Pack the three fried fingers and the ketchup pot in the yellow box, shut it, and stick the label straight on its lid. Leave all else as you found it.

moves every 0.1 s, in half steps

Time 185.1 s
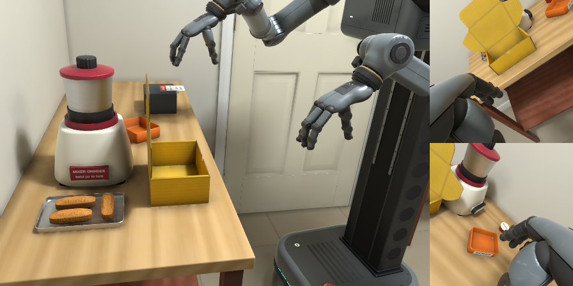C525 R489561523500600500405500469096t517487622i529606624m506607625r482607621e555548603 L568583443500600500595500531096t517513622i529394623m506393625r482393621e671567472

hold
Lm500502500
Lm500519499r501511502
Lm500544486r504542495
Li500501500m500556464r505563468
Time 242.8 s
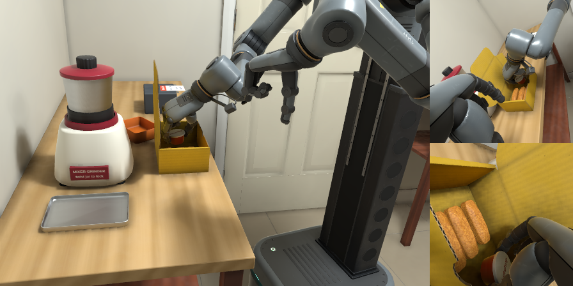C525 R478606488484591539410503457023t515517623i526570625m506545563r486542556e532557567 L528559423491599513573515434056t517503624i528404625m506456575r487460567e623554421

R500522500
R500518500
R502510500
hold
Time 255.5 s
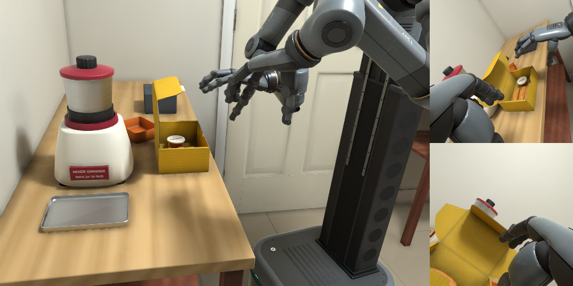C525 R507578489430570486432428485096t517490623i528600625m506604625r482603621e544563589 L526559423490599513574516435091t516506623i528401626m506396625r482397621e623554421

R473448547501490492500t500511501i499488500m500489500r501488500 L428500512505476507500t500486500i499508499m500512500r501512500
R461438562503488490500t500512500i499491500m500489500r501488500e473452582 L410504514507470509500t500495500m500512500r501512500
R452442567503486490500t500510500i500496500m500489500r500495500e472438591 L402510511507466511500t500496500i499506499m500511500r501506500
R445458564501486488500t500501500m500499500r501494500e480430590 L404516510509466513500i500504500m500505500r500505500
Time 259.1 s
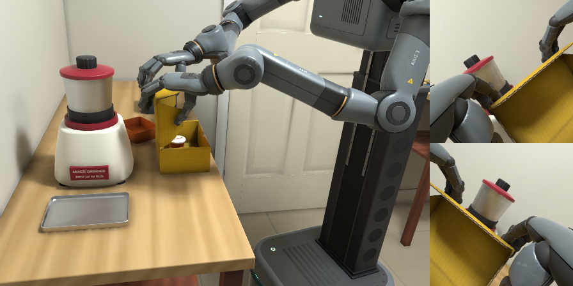C525 R467576492464588470423453457060t518509623i527584625m506585625r484585621e523537606 L475576454455588515588547492060t517492623i527415625m506415625r484415621e602568451

R523508492496500522500t501501500 L518508518496500522500e546508499
R530510501495500530500 L529510513495500530500e563512509
R534514506492500535500 L535514508494500536500
R535518508492500537500t500500501 L535518508494500540500
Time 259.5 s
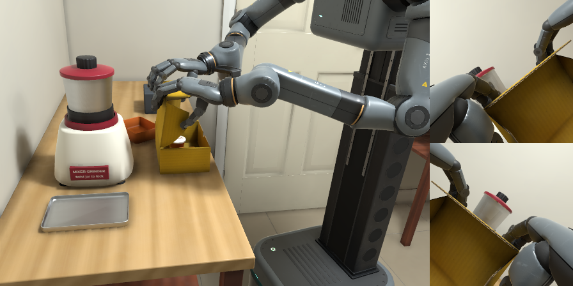C525 R471577492448578466433438460059t518509623i527585625m506585625r484585621e530544606 L480577456439578511578562490060t517492623i527415625m506415625r484415621e615571452

R533520508492500537500 L531522507494500538500t500499501
R530524505492500537500e522522498 L530524505492500537500
R528528505492500537500 L528528503492500537500
R526530505492500537500 L526530503492500537500
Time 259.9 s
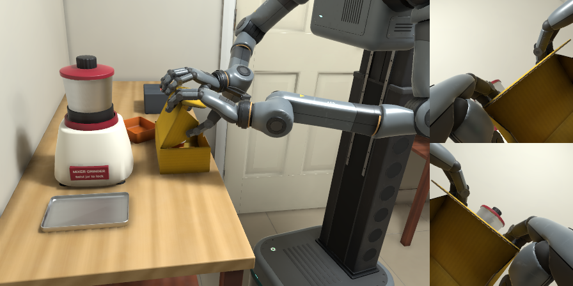C525 R478581494428558462453419464060t517509624i527585625m506585625r484585621e535550606 L486581457419559507557581485060t517491624i527415625m506415625r484415621e626570451

R522528504495500532500 L522528502494498534500t500502500r500501500
R516522504495500524500t500499500 L516522502497498526500t500498500i500502500m500501500r501506500
R508514503496500516500 L508514501498500516500t500493499i500505500m500502500r500500501
Lt500489499i500506500m500503500r500504500
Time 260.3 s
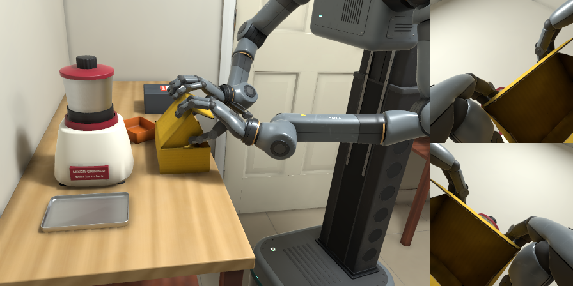C525 R481585494418542460470410468060t517509624i527585625m506585625r484585621e537553603 L489585458409542505540590483055t517488624i527417625m506416625r484417621e629569448

L500502500t500493500i500504500
R500500500 L500502500500500500500t501495500i500505500m500505500r501507500
Rt499500500 Lt501498500m500505500r501507500
Lt501499500r501506500
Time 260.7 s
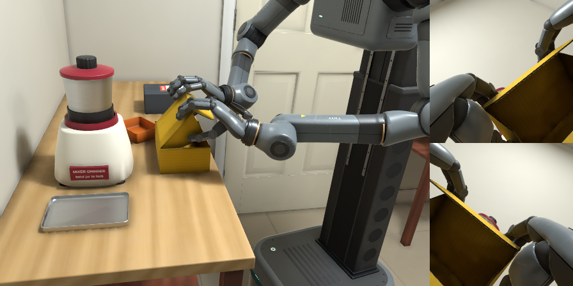C525 R481585494418542460470410468061t516508624i527585625m506585625r484585621e537553603 L489585458409541505540590483046t517484624i527421625m506422625r485424621e628569448

Li500503500m500503500r500504500
R500494504t501504500i500496500m500496500r500496500 Lm500501500
R500484516i500495500m500495500r500495500 L500500500t500501500
R501474524502502496500t501504500m500495500r500495500 Li500501500
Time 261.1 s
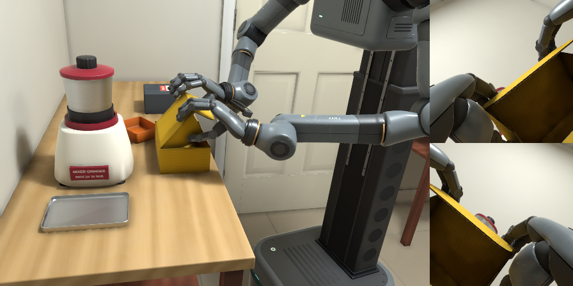C525 R481584496418542461470410467056t516510624i527582625m506582625r484582621e537552605 L489585458409541505540590483045t517484624i526421625m506423625r485427621e628569448

R504472521505506489500t500504500i500496500m500496500r500496500
R507472513510510481500t500504500
R507472507511512475500t500501500i500499500m500499500 Lt500501500
R508474505511514469500t501507499i500496499m500497499e511504505
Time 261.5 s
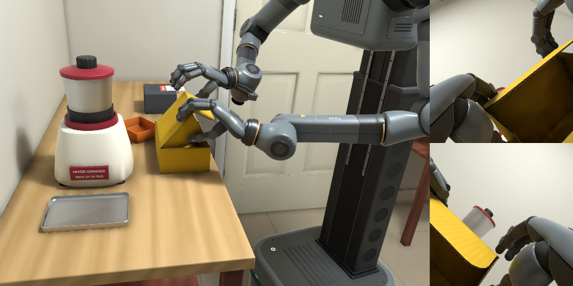C525 R482578500424557470453419464048t517514624i526578625m506579625r485578621e540551610 L489585458409541505540590483046t516485624i526422625m506423625r485427621e628569448

R506472505510516467500t500502500i500499500m500499500e506508497
R508474503508518467500t500501500i500501500e505512489
R508476503506518466500i500502500
R506476499504518466500
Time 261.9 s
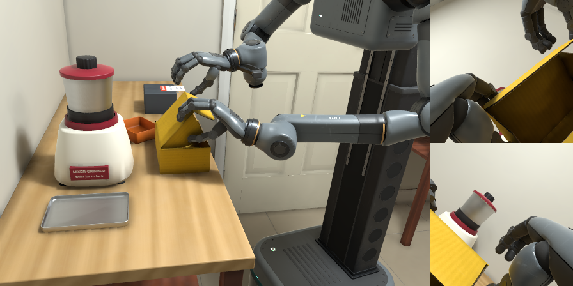C525 R484573501438577482430436468045t517516624i526578624m506578625r485578621e541553608 L489585458409541505540590483047t516486624i526422625m506423625r485427621e628569448

R507480491502520468500
R509484477500520468500 Lt501500500
R511494459501516470500
R512498445503512476500e483522416
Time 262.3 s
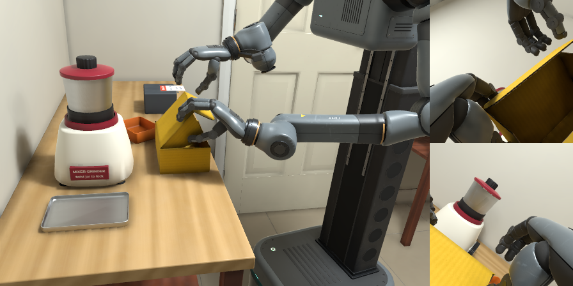C525 R487571495456589490414455478046t517516624i526578624m506578625r485578621e540559596 L489585458409541505540590483047t516486624i526422625m506423625r485427621e628569448

R512502445502510482500e485514420
R509504455502508486500
R505502476
hold
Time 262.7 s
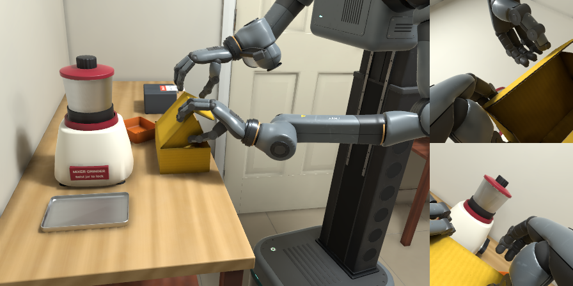C525 R489572487463593493409462482046t517516624i526578624m506578625r485578621e538561583 L489585458409542505540590483047t516486624i526422625m506423625r485427621e628569448

hold
hold
R500514502 L505488489
R502526502500500498500 L511474475
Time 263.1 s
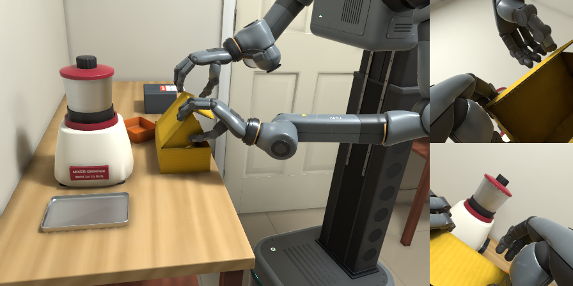C525 R489574487463593492409462481046t517516624i526578624m506578625r485578621e538561583 L490584456409542505540590483047t517486624i526422625m506423625r485427621e629569447

R500532504 L517460460
R498532502 L520452450t500505500i501494500m500492500r499488500
R496532500 L523448438t500503500i500495500m500494500r499490500
R494532499 L524444430t500505500i501494500m500493500r499490500
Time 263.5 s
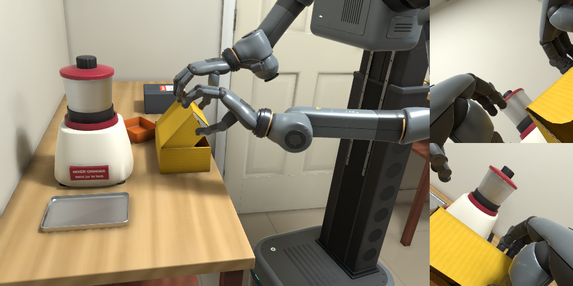C525 R488580488464593492409463481046t517516624i526578624m506578625r485578621e540562584 L494573444409542505540590483055t517489624i527417625m506417625r484418621e634565440

R494534499 L526444428
R498534500e499498506 L528446431
R502534500 L522458446
R504532502500500498500 L514472463
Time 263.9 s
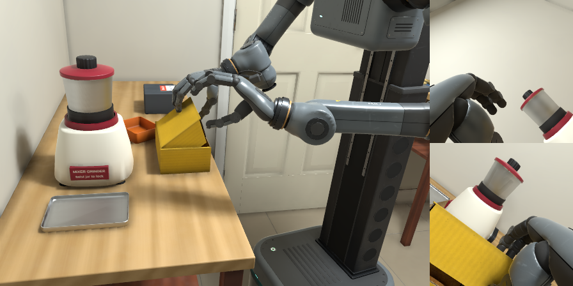C525 R488587488464593493409463481047t517515624i526579624m506578625r485578621e541562585 L500563431409542505540590483060t517491624i527415625m506415625r484415621e640557429

R508526503503500490500 L506486481
R508518503504500484500i500499501 L501496494
R506512503505500476500
R506512501505500468500
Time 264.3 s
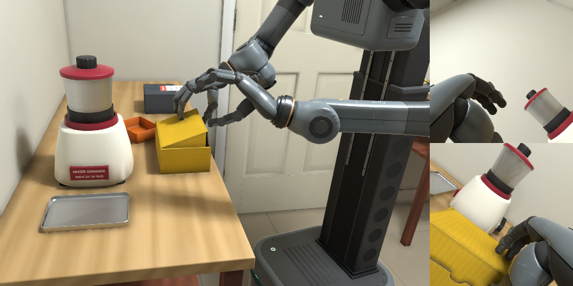C525 R490591488477597495405476480047t517515624i526578625m506579625r485578621e542563584 L500562430409541505540590483060t517491624i527415625m506415625r484415621e641555428

R506514501508500467500
R504516500507500469500
R502514500505500474500i500500499
R502512500502500482500m500498499
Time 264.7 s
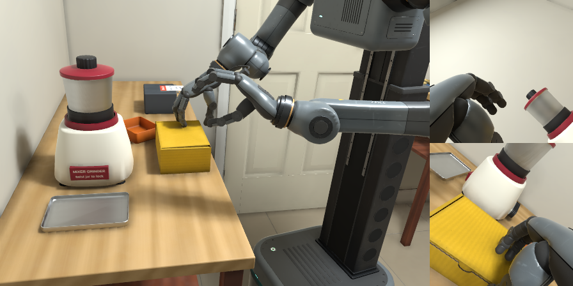C525 R492594488496600499402496480046t517515624i526578625m506579625r485578621e541563580 L500562430409541505540590483060t517491624i527415625m506415625r484415621e641556428

R502506500501500490500
hold
R500500500
Rm500501501
hold
Ri500500501
R502488500t500505500i500496500m500495500r500495500
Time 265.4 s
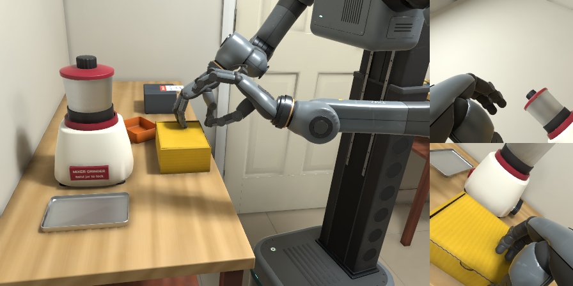C525 R492595488501600500402501480046t517515624i526578625m506578625r485578621e541563580 L500562430409541505540590483060t517491624i527415625m506415625r484415621e641556428

R506468503500500502500e490494501
R507450511500500504500t500504500i500498500m500499500
R505440525497500510500t501511498i500494499m500498499
R499450548494500517500t500501500i500499500m500499500
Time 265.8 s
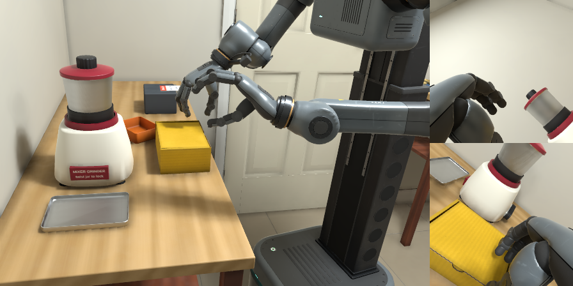C525 R493585491497600499402497480036t517521623i526574624m506574624r485574621e540562582 L500562429409541505540590483060t517491624i527415625m506415625r484415621e641556428

R492470576491500525500t500507499i500496500m500496500
R488488595489500529500t499496501i500501501m500500501
R489500603489500531500e548472628
R490508606488500533500m500501500e556460629
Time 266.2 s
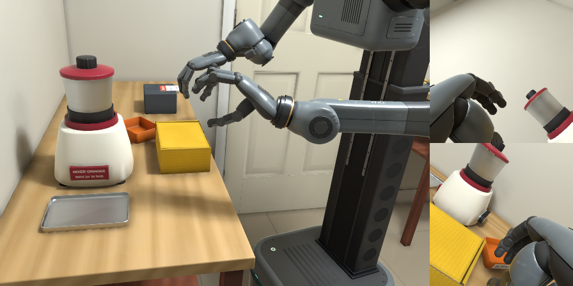C525 R490581509476597491405475481033t517523623i526572625m506573625r485574621e548559605 L500562430409541505540590483060t517491624i527415625m506415625r484415621e641555428

R495516604491500531500e566452618
R496522606493500529500e571444606
R499524604495500530500e568438592
R499526602495500528500e564436575
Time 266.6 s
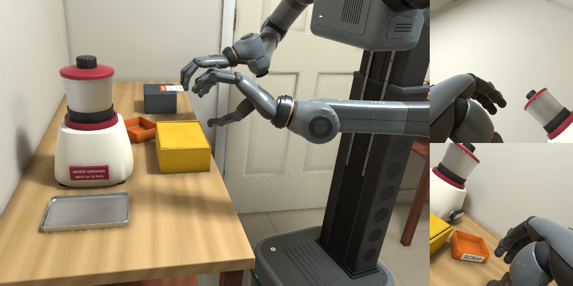C525 R488585532455588486413453483035t516521624i526572625m506573625r485574621e562547628 L500562430409541505540590483060t517491624i527415625m506415625r484415621e640556428

R499524604497500526500e557432565
R498520606497502524500e546432553
R498516606498502522500e535432544
R499512604500502520500e524432537
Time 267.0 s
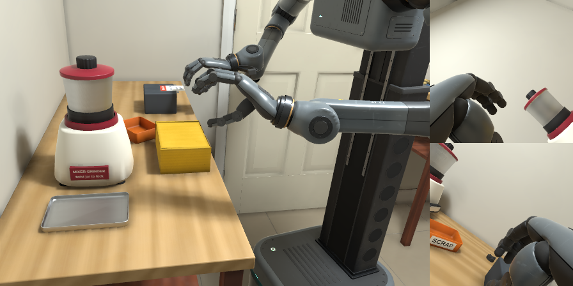C525 R488588554440578484423438484035t516521624i526572625m506573625r485574621e572532640 L500562430409541505540590483060t517491624i527415625m506415625r484415621e641556428

R499508604500504518500e515432530
R498502588500504514500
R497500564501504510500
R498500540501502506500
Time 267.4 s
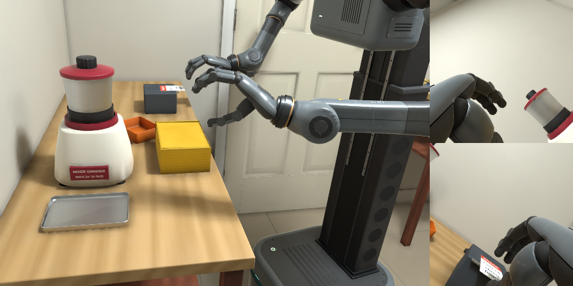C525 R487589572432572485430430485035t516521624i526572625m506573625r485574621e574520645 L500562430409541505540590483060t517491624i527415625m506415625r484415621e641556428

R498500516
hold
hold
hold
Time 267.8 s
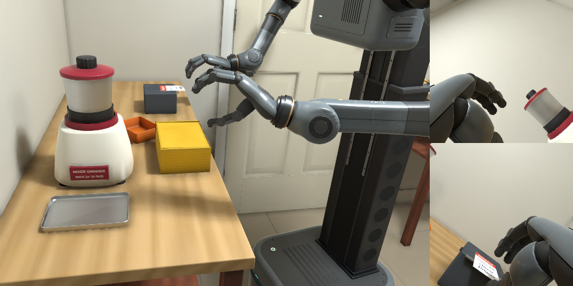C525 R487589575431571486431429485035t516521624i526572625m506573625r485574621e574519645 L500562430409541505540590483060t517491624i527415625m506415625r484415621e641556428

R484514498
R468526495498502500500
R463526492
R464518494
